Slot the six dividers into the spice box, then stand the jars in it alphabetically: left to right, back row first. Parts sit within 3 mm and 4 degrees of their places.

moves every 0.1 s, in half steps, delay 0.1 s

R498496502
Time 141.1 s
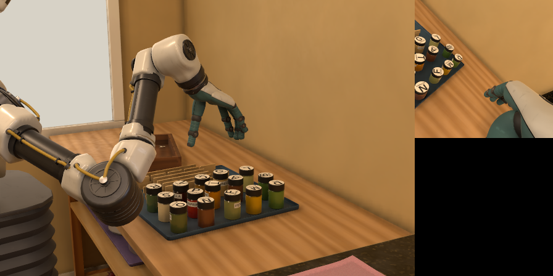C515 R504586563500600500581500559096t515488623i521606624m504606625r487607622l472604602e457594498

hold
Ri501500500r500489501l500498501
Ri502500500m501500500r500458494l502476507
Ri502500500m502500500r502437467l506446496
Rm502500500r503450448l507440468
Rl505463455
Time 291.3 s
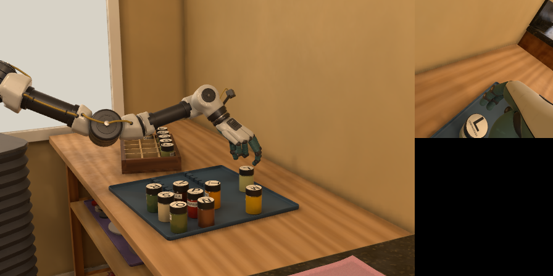C515 R530634673516597520578500437058t514510624i523583625m506584625r490540566l479539559e425604662

hold
hold
hold
hold
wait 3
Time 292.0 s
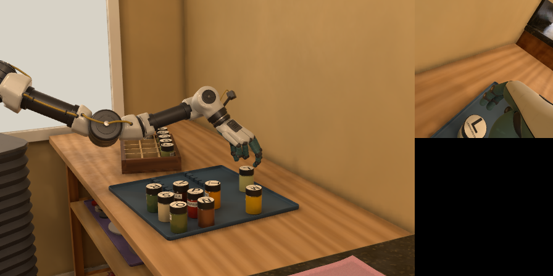C515 R530634673517597520578500437058t514510624i523583625m506584625r490540566l479539559e424604662

R494518503t501512500i500489500m500488500
R494540505t501509500i500496500m500496500r500500499
R494542505t500503500i500497500m500497500r500501500
R496520502t500503500i500495500m500495500r500501500
R496506500t500503500i500495500m500495500r500500501
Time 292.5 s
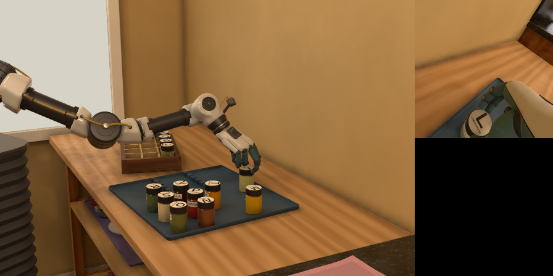C515 R530641673516597520578500437045t515517625i523577626m506578625r490540566l479539559e423607662

Rt500504500i500496500m501500500
Rt500510498i500496499m500496499r500500499
Rt501523494i499489497m500489496r500500497l500501498
Rt503532490i498484496m499483495l501500497
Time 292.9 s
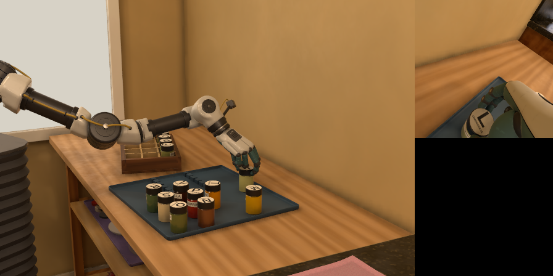C515 R530641673517597520578500437040t515520624i524574625m506575625r490540566l479539559e423607663

R496492498t503530491m500485495r500500497l501501497
R494472501m500485495r500500497l501501498
R492446505500502500500t502527492i499485497m500486496r500500497l500500498
R480418526t502524493i499487497m500487496r500500497l500500498
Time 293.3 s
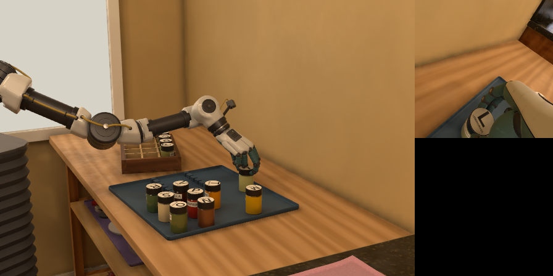C515 R530639674516597520578500437038t515521624i523573625m506574625r490540562l479540555e424606662

R465408552t501521495i499488498m500489497r500500497l500500498
R449418579t501518496i499490498m500490498l500501498
R437438598t501517497m500491498r500501497l500501498
R430456609500502500500t501515497i499492498
